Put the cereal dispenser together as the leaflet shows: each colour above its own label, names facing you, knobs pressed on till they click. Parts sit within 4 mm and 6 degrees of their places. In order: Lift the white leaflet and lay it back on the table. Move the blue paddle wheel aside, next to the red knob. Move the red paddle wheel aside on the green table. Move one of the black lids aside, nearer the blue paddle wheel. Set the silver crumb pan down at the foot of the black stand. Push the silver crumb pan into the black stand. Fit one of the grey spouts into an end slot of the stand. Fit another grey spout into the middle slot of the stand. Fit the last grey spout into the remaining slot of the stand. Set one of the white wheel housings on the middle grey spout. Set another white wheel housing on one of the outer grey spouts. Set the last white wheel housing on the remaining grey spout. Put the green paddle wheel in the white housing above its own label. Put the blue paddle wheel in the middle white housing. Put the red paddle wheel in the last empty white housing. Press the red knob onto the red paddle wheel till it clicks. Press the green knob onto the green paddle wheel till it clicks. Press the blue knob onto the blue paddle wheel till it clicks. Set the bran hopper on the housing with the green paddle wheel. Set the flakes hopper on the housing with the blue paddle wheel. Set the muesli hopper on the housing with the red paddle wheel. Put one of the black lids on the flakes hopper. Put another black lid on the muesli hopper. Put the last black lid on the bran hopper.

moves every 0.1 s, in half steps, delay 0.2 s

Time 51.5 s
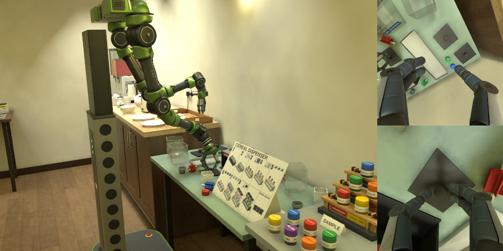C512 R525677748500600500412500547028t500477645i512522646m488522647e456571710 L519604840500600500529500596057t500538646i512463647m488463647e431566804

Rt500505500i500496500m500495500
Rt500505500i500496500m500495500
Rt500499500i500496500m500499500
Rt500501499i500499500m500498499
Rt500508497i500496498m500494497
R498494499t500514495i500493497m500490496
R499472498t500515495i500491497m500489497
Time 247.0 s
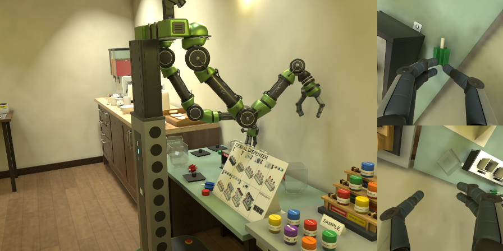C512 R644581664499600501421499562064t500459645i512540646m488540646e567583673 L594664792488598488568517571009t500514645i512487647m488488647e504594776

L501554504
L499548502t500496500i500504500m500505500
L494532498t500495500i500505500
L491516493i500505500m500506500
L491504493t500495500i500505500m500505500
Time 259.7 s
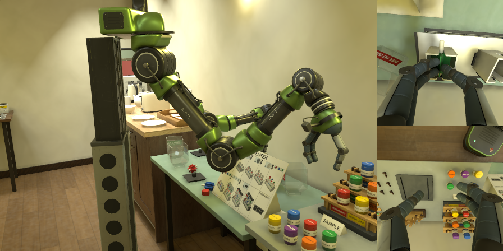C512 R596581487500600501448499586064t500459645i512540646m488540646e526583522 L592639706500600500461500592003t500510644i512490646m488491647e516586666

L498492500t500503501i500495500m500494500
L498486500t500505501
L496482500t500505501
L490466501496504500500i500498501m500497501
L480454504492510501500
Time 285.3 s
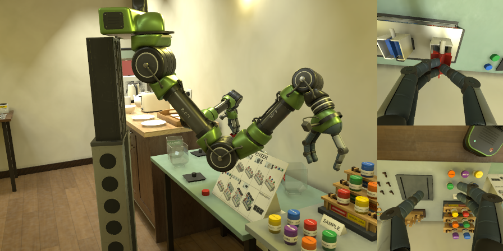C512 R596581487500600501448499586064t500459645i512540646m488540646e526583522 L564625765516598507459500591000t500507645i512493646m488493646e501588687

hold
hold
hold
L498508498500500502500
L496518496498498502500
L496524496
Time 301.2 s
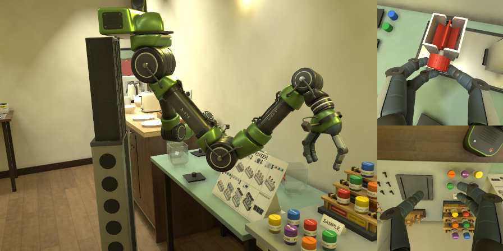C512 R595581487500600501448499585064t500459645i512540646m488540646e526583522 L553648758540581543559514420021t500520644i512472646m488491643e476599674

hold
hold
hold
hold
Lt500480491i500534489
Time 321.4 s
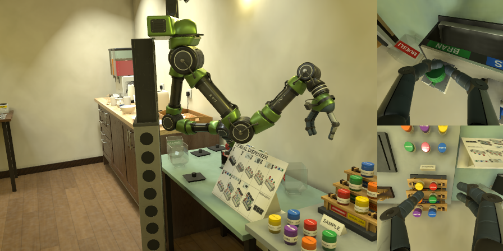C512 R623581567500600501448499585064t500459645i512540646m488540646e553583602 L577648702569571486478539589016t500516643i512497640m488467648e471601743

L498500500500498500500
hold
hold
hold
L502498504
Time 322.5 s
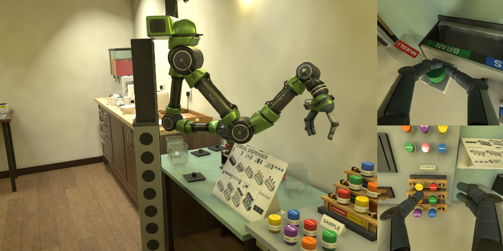C512 R622581567500600501448499585064t500459645i512540646m488540646e553583602 L578648702569571486478539589019t500517643i512496640m488465648e471601743

Lt500516502i500476505m500490499
Lt500517502i500467506m500491499
Lt500514502i500464505m500495499
Li500483502m500501499
L496496500i500497500m500505499
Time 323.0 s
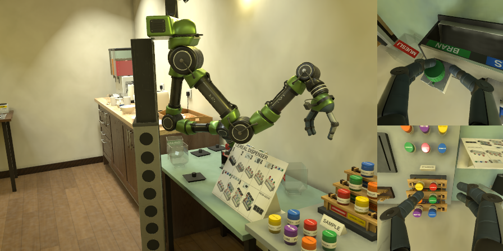C512 R622581567500600501448499585064t500459645i512540646m488540646e553583602 L578648702569571487477539589052t500532645i512471645m488456647e472601742

L480488496t500502500i500504500m500506499
L463476495496496498500m500506500
L453458510488488499500
L450442530480478498500
L460432551474468498500
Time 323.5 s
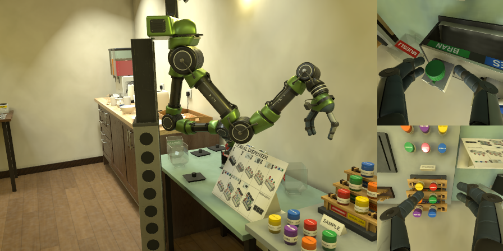C512 R622581567500600501448499585064t500459645i512540646m488540646e553583602 L575646702570571487477540589058t500537645i512463646m488462646e470600745

L469432565472462498500t500497500i500504500m500504500
L484436574472456500500t500492499i500506500m500506499
L494442577476454500500t500497500i500503500m500503500
L502448580478452500500t500491498i500507499m500507499
L508454582480452498500t500502500i500499500m500499500
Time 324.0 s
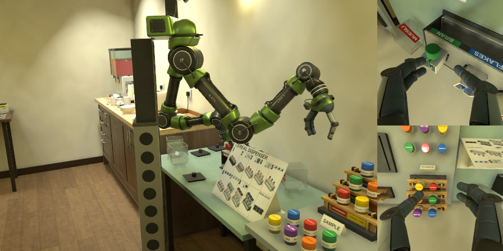C512 R622581567500600501448499585064t500459645i512540646m488540646e553583602 L569634712573568491459554574049t500533645i512467646m488467646e461598746

L513460583480452498500t500502501
L515466585480452498500i500497501
L519470589480454498500
L523476590480454500500
L525482592480454498500
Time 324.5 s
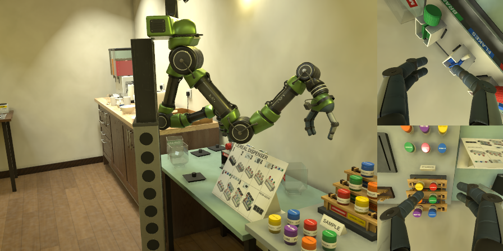C512 R622581567500600501448499585064t500459645i512540646m488540646e553583602 L572626730574567506438564546050t500534646i512467647m488467646e460599738

L528488594480452498500
L528492596480452496500
L526496598480452496500
L526498600480454496500
L524500602477456494500
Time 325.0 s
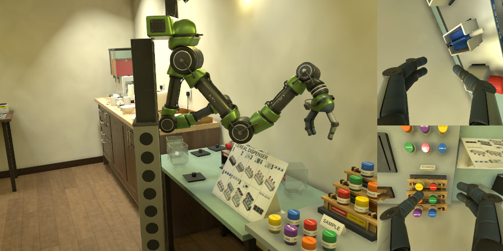C512 R622581567500600501448499585064t500459645i512540646m488540646e553583602 L577623746571568518430569519050t500534646i512467647m488467646e468601729

L520502605475456494500
L517506607473456492500
L513508607473456490500
L509512608473456490500
L502516604475458488500
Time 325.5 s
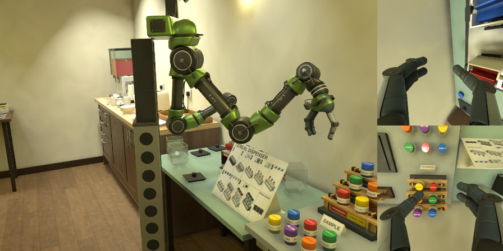C512 R622581567500600501448499585064t500459645i512540646m488540646e553583602 L582624768567569528433572484050t500534646i512467647m488467646e480603727

L498520602475458486500
L494524601475458484500
L490526599474458482500
L486528595476460480500
L483530594476460478500
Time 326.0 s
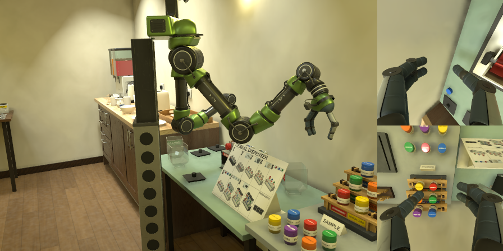C512 R622581567500600501448499585064t500459645i512540646m488540646e553583602 L582628786565569533446572457050t500534646i512467647m488467646e487603730

L481532592476460478500
L479532592478460478500
L477534588478460478500
L477534586478460476500
L477534586478458476500
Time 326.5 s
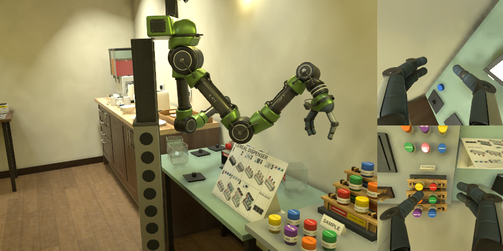C512 R622581567500600501448499585064t500459645i512540646m488540646e553583602 L579634804564565540471569434050t500534646i512467647m488467646e490603732

L475536586480458476500
L475536584480458476500
L475538584480460476500
L474536582480460476500
L474538580480460476500
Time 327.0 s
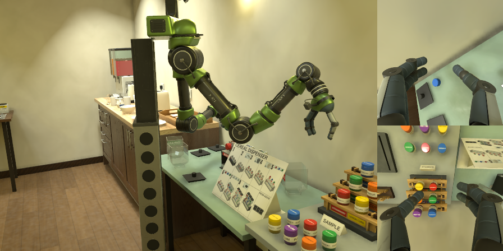C512 R622581568500600501448499585064t500459645i512540646m488540646e553583602 L575641821563561548501561421050t500534646i512467647m488467646e493603736

L476538578480460476500
L476540576480458476500
L476540574480458476500
L478540572480458476500
L477544568480460476500
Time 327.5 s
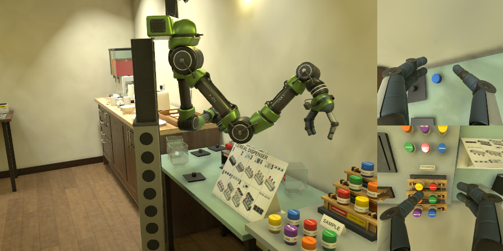C512 R622581568500600501448499585064t500459645i512540646m488540646e553583602 L571648836558559556532547418050t500534646i512467647m488467646e495603743

L479546564480460478500
L481550558480460478500
L482550552480460478500
L485550541482464479500
L489548533485470483500
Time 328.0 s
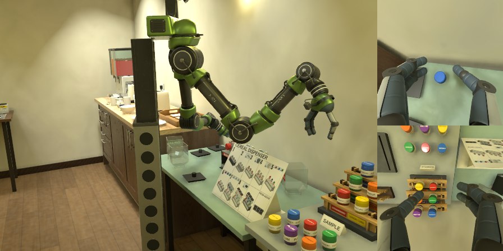C512 R622581568500600501448499585064t500459645i512540646m488540646e553583602 L567657849551558563560529425050t500534646i512467647m488467646e496601749

L491546519489480489500
L495542508
L496530502
hold
hold
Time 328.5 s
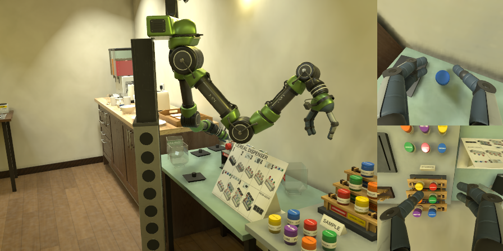C512 R622581568500600501448499585064t500459645i512540646m488540646e553583602 L565666854546559566573517434050t500534646i512467647m488467646e498600754

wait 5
L500498498
hold
hold
L500522498
L502546498502498500500
L502562498
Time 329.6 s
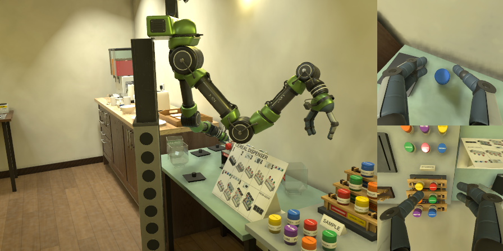C512 R622581568500600501448499585064t500459645i512540646m488540646e553583602 L565668854546559566573517434050t500534646i512467647m488467646e498600754

L502564498t500495500i500504500m500503501
L500550498t500488500i500512500m500511501
L498532500t500487500i500512500m500512501
L498516498t500496500i500508500m500508500
Lt500492497i500505498m500507497
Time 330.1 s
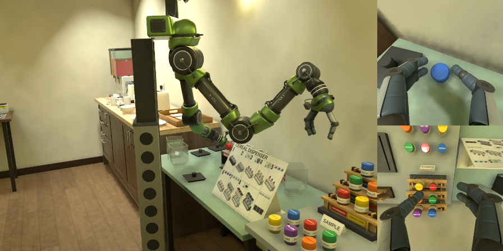C512 R622581568500600501448499585064t500459645i512540646m488540646e553583602 L566678854546559567574517435037t500527646i512473647m488472647e500598759

Lt500481492i500512495m500517494
Lt500470485i500520491m500525490
Lt500473487i500517493m500527490
Lt500475489i500511496m500532489
Li500504500m500537487
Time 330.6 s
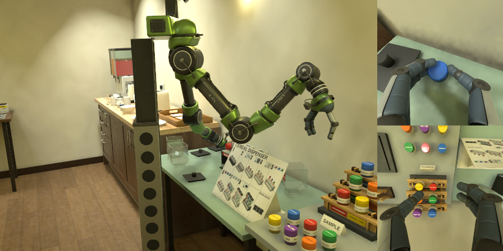C512 R622581568500600501448499585064t500459645i512540646m488540646e553583602 L566680854545559567574517435021t500518643i512492641m488470647e500598760

Li500501501m500537486
L498494500m500538486
L498474500500502500500
L500448496502506502500
L501432488509516509500
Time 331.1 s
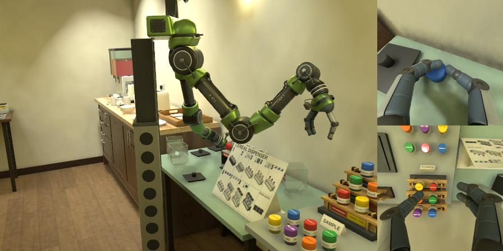C512 R622581568500600501448499585064t500459645i512540646m488540646e553583602 L566679854546559567574517435018t500517643i512496640m488469647e500598759

L502428476513526517500
L503432466518532523500
L505440459520536526500
L506446455520538528500t500479491m500538485
L508448453520538528500
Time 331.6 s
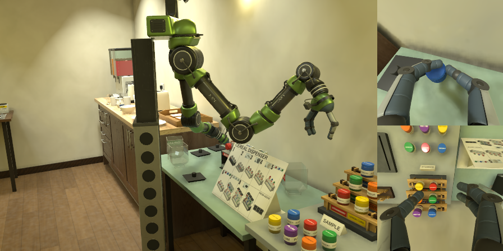C512 R622581568500600501448499585064t500459645i512540646m488540646e553583602 L567668850549558565563528427018t500517643i512496640m488469647e497601751

L508450447520538528500
L508452445520538528500
L507454441520538528500
L509454441520538528500
L509456439520538528500
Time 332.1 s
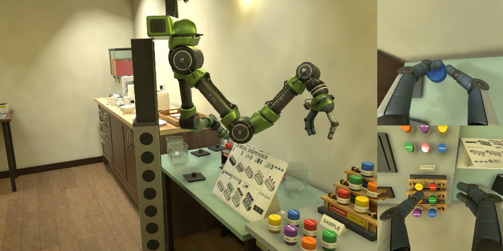C512 R622581568500600501448499585064t500459645i512540646m488540646e553583602 L568658841554560560536548420018t500517643i512496640m488469647e495602744

L511454437520538528500
L509456435520538530500
L509456433520538530500
L509458433520536528500
L511456431520536528500
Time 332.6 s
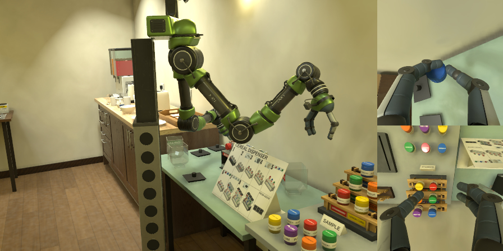C512 R622581568500600501448499585064t500459645i512540646m488540646e553583602 L571650829556563554504563422018t500517643i512496640m488469647e493603738

L511456431520536528500
L510458429520538528500
L508458429520538528500
L508460427522538528500
L506460425522538528500t500480492m500539484
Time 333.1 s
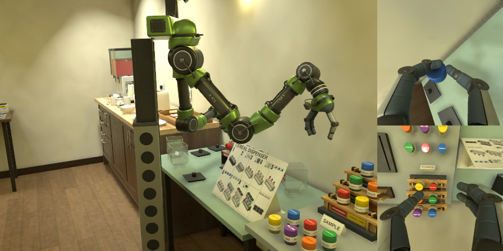C512 R622581567500600501448499585064t500459645i512540646m488540646e553583602 L573642815556566549473571435018t500517643i512496640m488469647e491603733

L506460423522538528500
L504460421522538526500
L502462422524538526500
L500462420524538524500
L495466418526538524500
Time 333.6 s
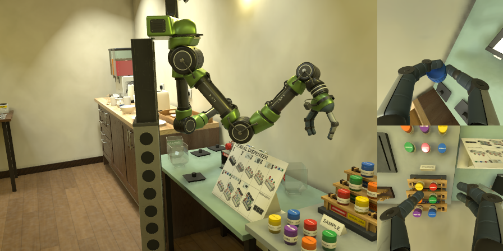C512 R622581567500600501448499585064t500459645i512540646m488540646e553583602 L574634800556570545446571456018t500518643i512497640m488470647e488603730

L493468414526538520500
L489470413526540520500
L485474409526542518500
L481478409525542516500
L475484410525542514500
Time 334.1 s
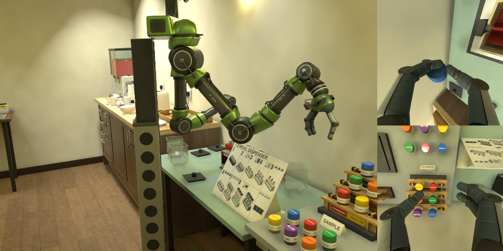C512 R622581567500600501448499585064t500459645i512540646m488540646e553583602 L574628784556571543428567484018t500518643i512497640m488470647e480603727

L471488410523544512500
L467492410521546512500
L465498411519546511500
L461504415517546509500
L459508417515548507500
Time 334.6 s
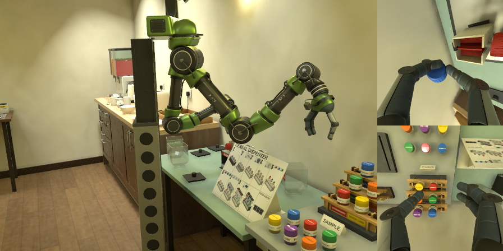C512 R622581567500600501448499585064t500459645i512540646m488540646e553583602 L569625766561570537422560517018t500518643i512497640m488470647e466601727

L458512421513550507500
L458518423511552507500
L460524427510552505500
L460528431508550503500
L463532435508550503500
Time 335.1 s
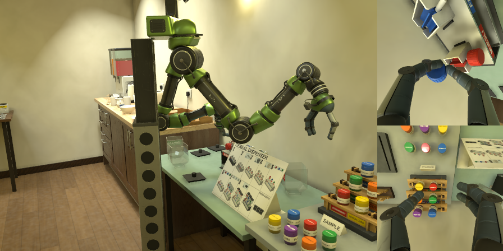C512 R622581567500600501448499585064t500459645i512540646m488540646e553583602 L562627750567570523429553547018t500518643i512497640m488470647e451595733

L465536439508550503500
L471540442508552503500
L476544446508552501500
L482548449508552501500
L488552455510552501500
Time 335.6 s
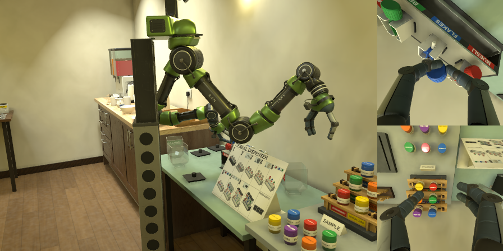C512 R622581567500600501448499585064t500459645i512540646m488540646e553583602 L556634737570571504448547571018t500518643i512497640m488470647e441590742

L499556462512550501500
L512558471512548499500
L521550482510538499500t500480492m500538483
L526536494508528499500
L520520500
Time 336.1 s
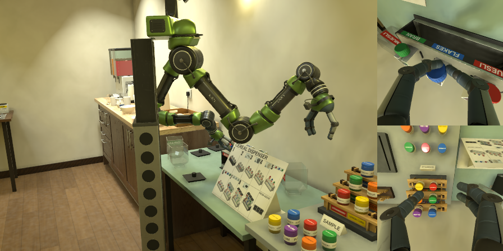C512 R622581567500600501448499585064t500459645i512540646m488540646e553583602 L556646728568572485476541588018t500518644i512497640m488470647e440588745

L514510505t500480492i500502499m500536485
hold
L504500504
hold
L502498502
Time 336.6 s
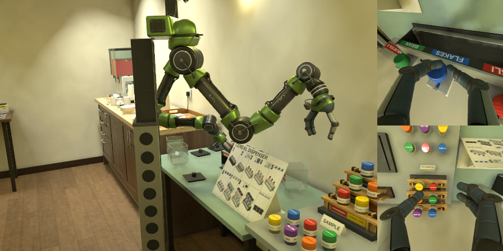C512 R622581567500600501448499585064t500459645i512540646m488540646e553583602 L559648728566572482483539590018t500519644i512498639m488471646e441590741

hold
hold
hold
L502498504502496496500
L506498506503492492500
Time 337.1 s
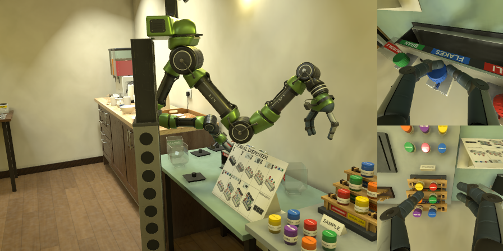C512 R622581567500600501448499585064t500459645i512540646m488540646e553583602 L560648729566572482482539590017t500519644i512498639m488471646e442590741

L513498509503492492500
L519498511
L523498512502496496500
L525498514
L527498514
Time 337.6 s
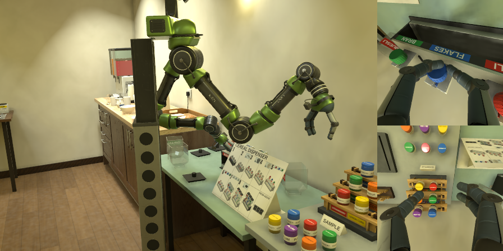C512 R622581567500600501448499585064t500459645i512540646m488540646e553583602 L562648730570570485481538590017t500519644i512498639m488471646e443591741

L527498514
L527498514
L533498515t500474486m500530490
L535496515
hold
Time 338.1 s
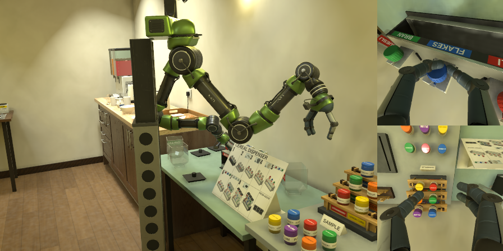C512 R621581567500600502448499585064t500459645i512540646m488540646e553583602 L565648732570570486480538591017t500518644i512498639m488470646e446593737

hold
hold
hold
L514496503
L498498500
L492500497
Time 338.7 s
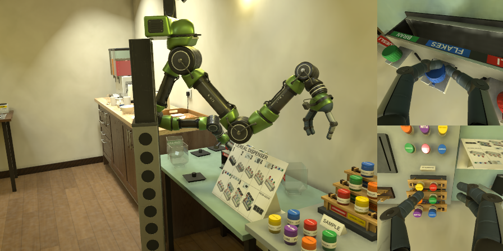C512 R621581567500600502448499585064t500459645i512540646m488540646e553583602 L565648732569571485481538591017t500516642i512496638m488468646e446593736

L490502497
L490500499
hold
Lt500480491i500500501m500533490
Lt500485495i500496503m500528493
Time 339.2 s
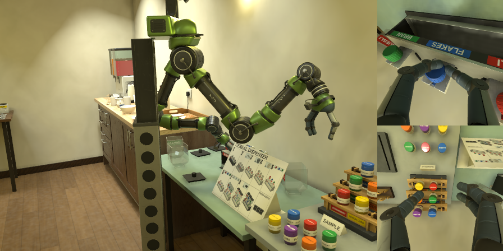C512 R623581568499600501448499585064t500459645i512540646m488540646e553583602 L564648732570570486480538590016t500516642i512497639m488467647e444591739

Lt500486495i500495503
L498500500
Li500496502
hold
L502498502
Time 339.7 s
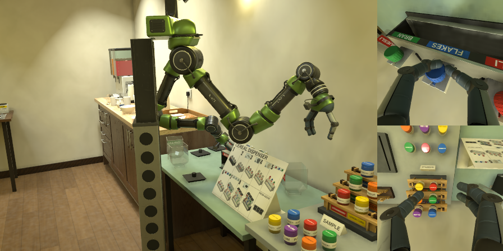C512 R622581567500600501448499585064t500459645i512540646m488540646e553583602 L563648732570570486480538590018t500516643i512496640m488467648e444591739

L504498504t500489495i500498501m500521495
Lt500496499i500499500m500507499
L502500504t500501500m500499500
Lt500502500i500498500m500498500
L500500502t500503500i500496501m500497500
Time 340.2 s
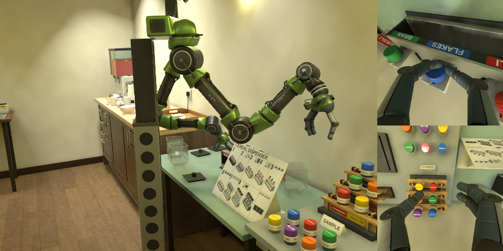C512 R622581567500600501448499585064t500459645i512540646m488540646e553583602 L564648732570570486480538590019t500517643i512496640m488466648e444592739

Lt500504500i500495501m500497500
Lt500515501i500474505m500489499
Lt500516502i500466506m500489499
Lt500514502i500463505m500493499
Li500485502m500501499
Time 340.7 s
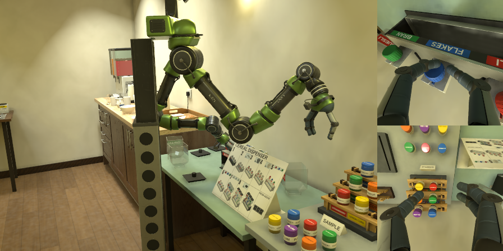C512 R622581567500600501448499585064t500459645i512540646m488540646e553583602 L564648732570570486480538590039t500527644i512482643m488459647e444592738

L494498498i500499500m500505499
L479488494500500502500i500506500m500507500
L461478489500496504500t500501500m500507500
L447460492501488512500
L442448503503478518500
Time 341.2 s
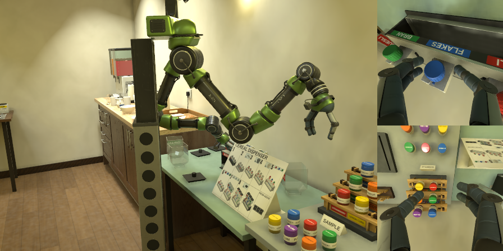C512 R622581567500600501448499585064t500459645i512540646m488540646e553583602 L563648732570570486480538590059t500537646i512462646m488459646e443591740

L446440522506470526500
L451438542510466529500t500505500i500496500m500496500
L463442563514466531500t500513500i500487500m500488500
L474446582518466531500t500520500i500479500m500480500
L488454601520466530500t500525500i500474500m500475500
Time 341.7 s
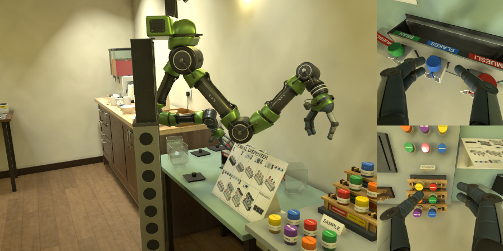C512 R622581567500600501448499585064t500459645i512540646m488540646e553583602 L553638735561579499461531587061t500540646i512462647m488461646e444591744

L497460617520466530500t500522500i500477500m500477500
L504468628518466531500
L507474638516466531500
L505480644512468529500
L500484648508468525500
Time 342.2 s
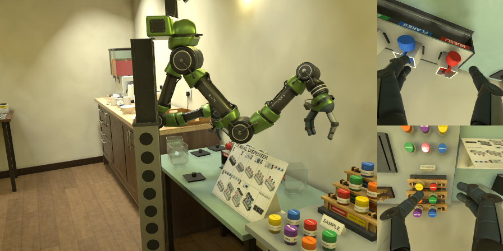C512 R622581567500600501448499585064t500459645i512540646m488540646e553583602 L551630755542588521439510579122t500570646i512430647m488431647e456598730

L488488649502466522500
L474492651497464518500
L457498644493462515500
L441502637491460511500
L421504623488458505500
